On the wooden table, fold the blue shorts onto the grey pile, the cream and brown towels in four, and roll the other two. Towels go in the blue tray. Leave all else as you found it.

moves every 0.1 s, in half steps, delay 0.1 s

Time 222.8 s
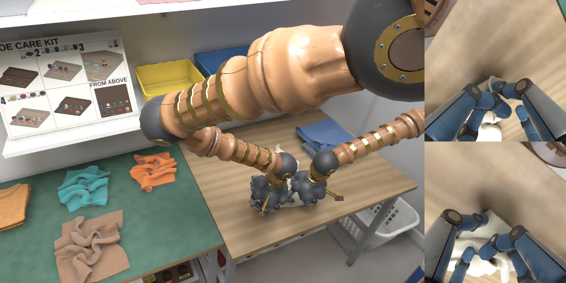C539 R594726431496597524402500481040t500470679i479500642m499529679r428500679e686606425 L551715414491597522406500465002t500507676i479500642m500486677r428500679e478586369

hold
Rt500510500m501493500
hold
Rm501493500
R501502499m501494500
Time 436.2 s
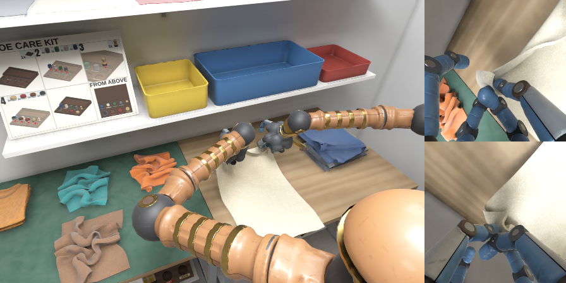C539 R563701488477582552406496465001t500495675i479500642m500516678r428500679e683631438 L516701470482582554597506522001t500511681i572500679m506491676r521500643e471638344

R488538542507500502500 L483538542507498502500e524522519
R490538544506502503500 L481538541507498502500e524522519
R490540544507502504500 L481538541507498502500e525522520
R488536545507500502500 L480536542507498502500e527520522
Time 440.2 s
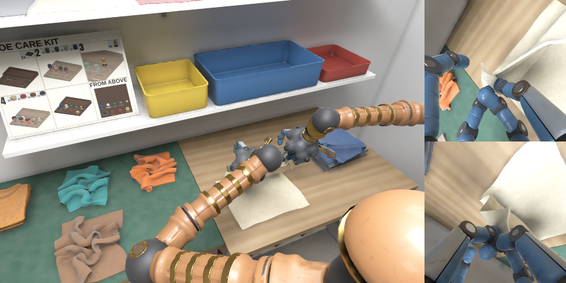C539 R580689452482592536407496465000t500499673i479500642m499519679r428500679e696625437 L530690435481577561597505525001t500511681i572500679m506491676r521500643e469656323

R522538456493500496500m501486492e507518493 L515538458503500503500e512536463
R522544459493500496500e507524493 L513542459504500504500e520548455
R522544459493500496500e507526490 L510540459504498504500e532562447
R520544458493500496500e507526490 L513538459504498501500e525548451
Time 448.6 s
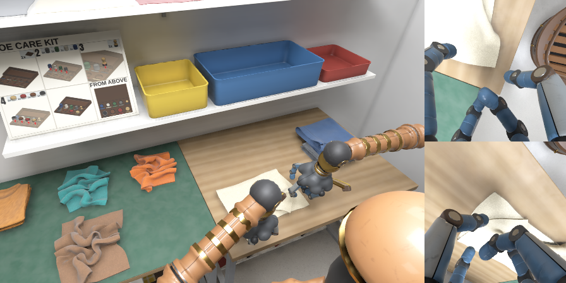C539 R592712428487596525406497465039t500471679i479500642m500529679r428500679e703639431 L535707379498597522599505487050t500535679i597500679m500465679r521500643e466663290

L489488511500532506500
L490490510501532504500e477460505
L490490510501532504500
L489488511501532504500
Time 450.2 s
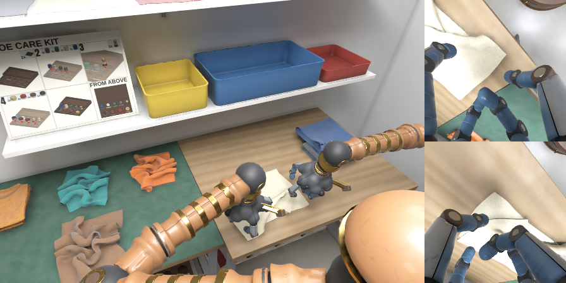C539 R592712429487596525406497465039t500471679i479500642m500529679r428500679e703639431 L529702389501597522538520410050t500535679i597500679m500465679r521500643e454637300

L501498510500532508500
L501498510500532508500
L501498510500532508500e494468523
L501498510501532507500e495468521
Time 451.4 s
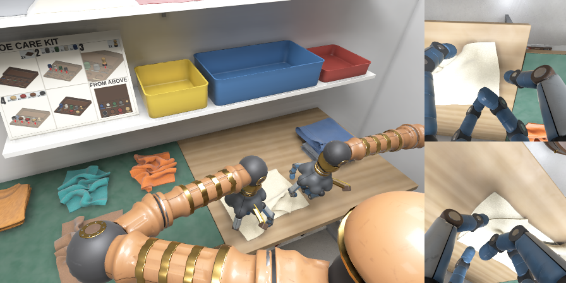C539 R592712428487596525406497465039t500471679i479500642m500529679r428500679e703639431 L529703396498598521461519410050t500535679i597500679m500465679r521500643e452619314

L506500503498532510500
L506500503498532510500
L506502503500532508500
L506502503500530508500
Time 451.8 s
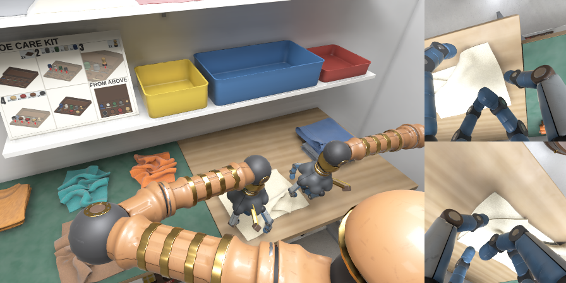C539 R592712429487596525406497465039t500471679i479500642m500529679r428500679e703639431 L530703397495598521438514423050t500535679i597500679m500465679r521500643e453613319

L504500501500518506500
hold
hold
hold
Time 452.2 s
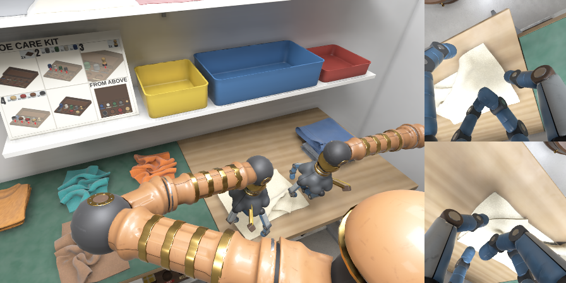C539 R592712429487596525406497465039t500471679i479500642m500529679r428500679e703639431 L531704397495597522427511433050t500535679i597500679m500465679r521500643e453611322

L503500500499514504500
L506500503498528510500
L507500504498532510500e507470527
L506500503500532508500
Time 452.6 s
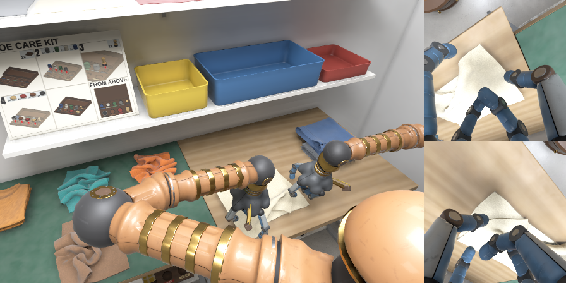C539 R592712429487596525406497465039t500471679i479500642m500529679r428500679e703639431 L531704398493597522418507444050t500535679i597500679m500465679r521500643e454608324

L507502502498532510500
L507502502498530510500
L504500501500518506500
hold
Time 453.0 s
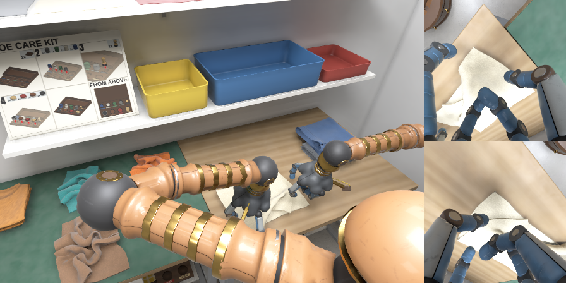C539 R592712429487596525406497465039t500471679i479500642m500529679r428500679e703639431 L532705399492597523407500464050t500535679i597500679m500465679r521500643e456603329

hold
Lr494500508
Lr490500512
Lr490500512
Lr489500511
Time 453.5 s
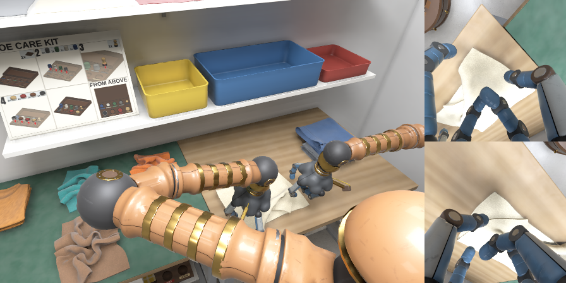C539 R592712429487596525406497465039t500471679i479500642m500529679r428500679e703639431 L532705399492597523407500465050t500535679i597500679m500465679r516500649e456603329

Lr488500511
Lr488500510
Lr488500508
Lr489500507
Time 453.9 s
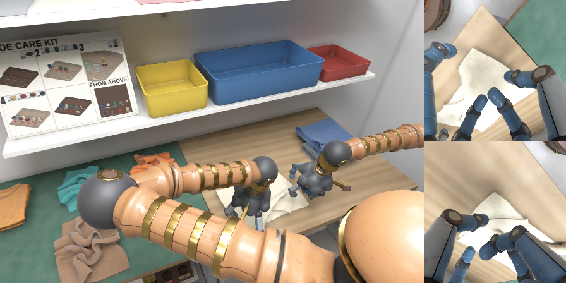C539 R592712429487596525406497465039t500471679i479500642m500529679r428500679e703639431 L532705399492597523407500464050t500535679i597500679m500465679r502500662e456603329

Lr489500506
Lr489500505
Lr490500504
Lr489500504
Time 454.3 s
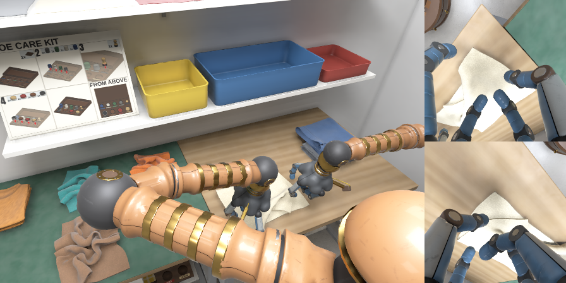C539 R592712429487596525406497465039t500471679i479500642m500529679r428500679e703639431 L532705399492597523407500464050t500535679i597500679m500465679r489500670e456603329

Li490500501r489500504
Li483500502r489500503
Li486500503r489500503
Li489500503r489500503
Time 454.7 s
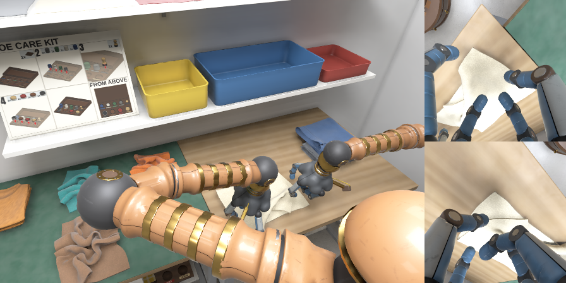C539 R592712429487596525406497465039t500471679i479500642m500529679r428500679e703639431 L532705399492597523407500464050t500535679i589500680m500465679r476500675e456603329

Li483500500r488500503
Li483500500r488500502
Li483500499r489500502
Li484500498r489500501
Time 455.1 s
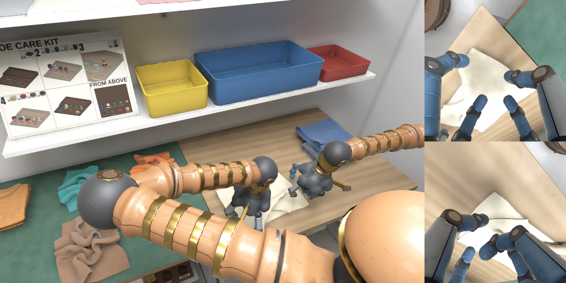C539 R592712429487596525406497465039t500471679i479500642m500529679r428500679e703639431 L532705399492597523407500464050t500535679i570500681m500465679r463500678e456603329

Li484500498r488500501
Li484500497r488500501
Li484500496r488500501
Li485500495r488500500
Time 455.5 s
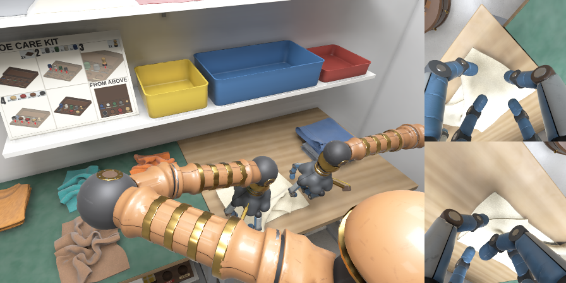C539 R592712429487596525406497465039t500471679i479500642m500529679r428500679e703639431 L532705399492597523407500464050t500535679i551500679m500465679r449500679e456603329

Li485500495r489500500
Lt500492500i485500494m500507500r489500499
Li486500494r489500499
Lt500494500i488500495
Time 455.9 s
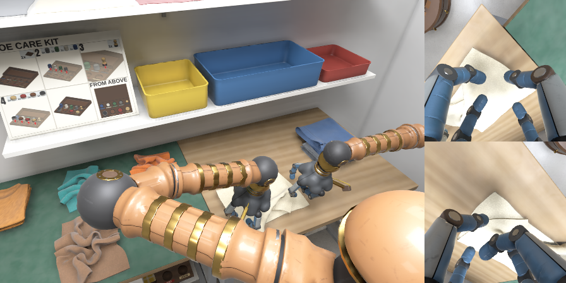C539 R592712429487596525406497465039t500471679i479500642m500529679r428500679e703639431 L532705399492597523407500464048t500533679i533500673m500466679r436500680e456603329

Li489500496
Li490500496
Li490500496
Li490500495
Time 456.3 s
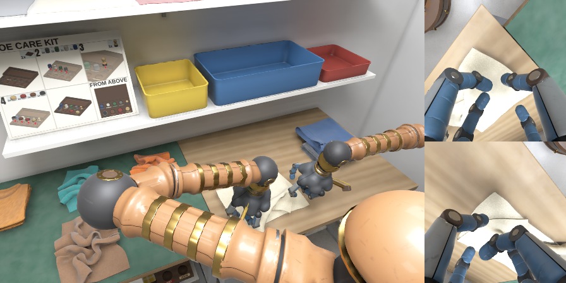C539 R592712429487596525406497465039t500471679i479500642m500529679r428500679e703639431 L532705399492597523407500464036t500527679i519500667m500472679r428500679e456603329

Li490500495
Li490500495
Li491500495
Li491500495
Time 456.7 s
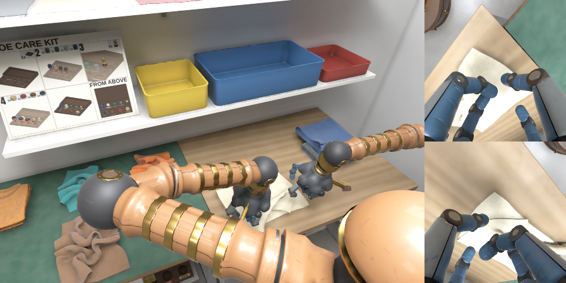C539 R592712429487596525406497465039t500471679i479500642m500529679r428500679e703639431 L532705399492597523407500464036t500527679i507500662m500472679r428500679e456603329

Li491500495
Li491500494
Rt500502500m500498500 Li491500494
Li491500494
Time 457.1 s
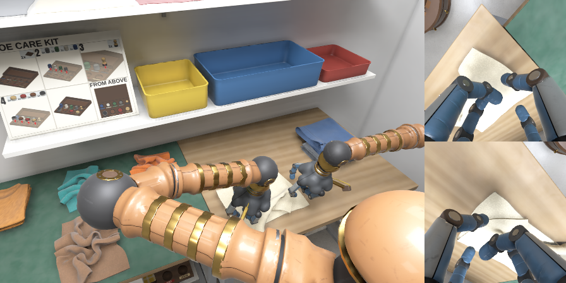C539 R592712429487596525406497465039t500471679i479500642m500529679r428500679e703639431 L532705399492597523407500464036t500527679i496500656m500472679r428500679e456603329

Li492500493
Li492500493
Li492500493
Li493500494
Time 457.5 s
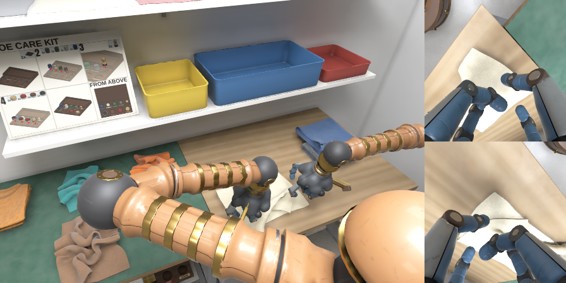C539 R592712429487596525406497465035t500473679i479500642m500528679r428500679e703639431 L532705399492597523407500464036t500527679i486500648m500472679r428500679e456603329

hold
hold
hold
hold
R482506490503500500500 L513514493
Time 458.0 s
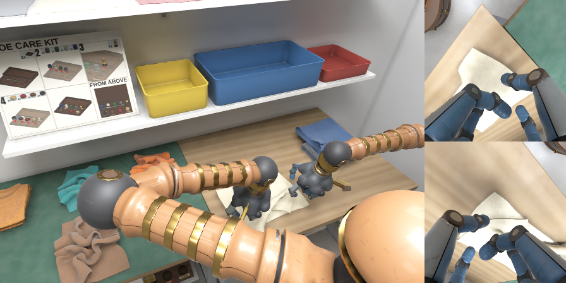C539 R592712429487596525406497465035t500473679i479500642m500527679r428500679e703639431 L532705399492597523407500464036t500527679i479500642m500472679r428500679e456603329

R462514481508500500500 L524532488503500500500
R456516478511500500500 L526538486504500501500
R458514480510500502500 L526538486
R456516478510500502500 L527538485503500500500
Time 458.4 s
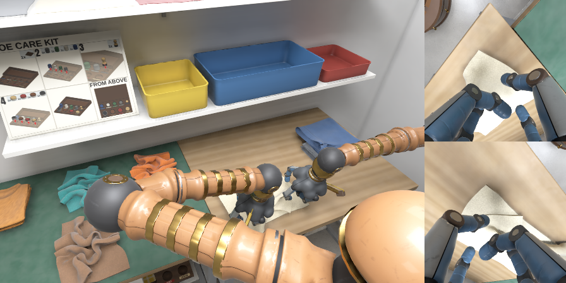C539 R585715426487595530406498465035t500473679i479500642m500527679r428500679e694642432 L536711397491597524407501464036t500527679i479500642m500472679r428500679e457609331

R461514480508500500500e443510505 L526534486504500501500
R479508487506500500500 L517518489
R494502494 L507504496
hold
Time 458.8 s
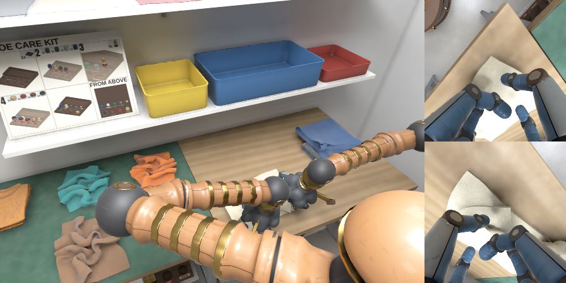C539 R577718422487593535406500465035t500473679i479500642m500527679r428500679e684644433 L540718395491596526407501464036t500527679i479500642m500472679r428500679e459616334

hold
hold
hold
R503498500
R501498501
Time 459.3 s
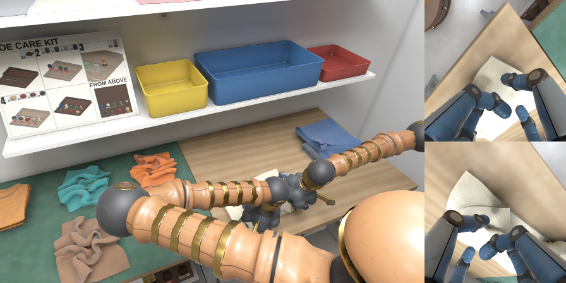C539 R577718422487593535406500465035t500473679i479500642m500527679r428500679e684644433 L541718395491596526407501465036t500527679i479500642m500472679r428500679e459616334

hold
hold
hold
R503510500 L501512499
R503524503 L500526497e504512504
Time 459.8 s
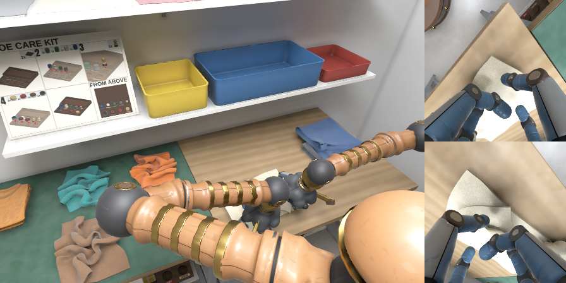C539 R577718422487593535406500465035t500473679i479500642m500527679r428500679e684644433 L541718395491596526406501465036t500527679i479500642m500472679r428500679e459616334

R501528504 L500530497
R503526503 L501526499
R503516500 L501514499
hold
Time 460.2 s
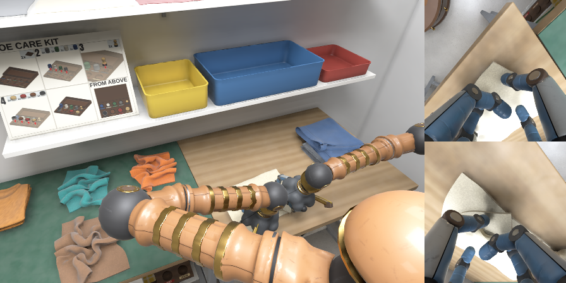C539 R577724423487593535406500465035t500473679i479500642m500527679r428500679e684647432 L541724395491596526406501465036t500527679i479500642m500472679r428500679e460620334

hold
hold
R503500500 L501502499
R503502500
hold
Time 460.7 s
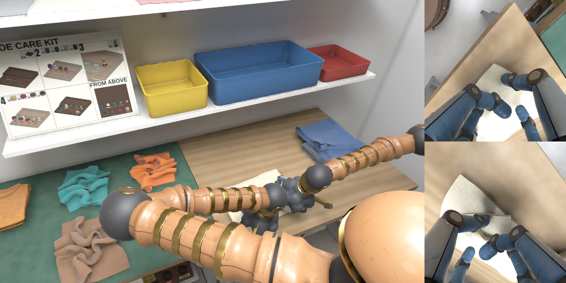C539 R577724424487593535406500465035t500473679i479500642m500527679r428500679e685647432 L540725395491596526406501465036t500527679i479500642m500472679r428500679e460620334

L501500499
hold
hold
R501502499 L501500499
L501502499
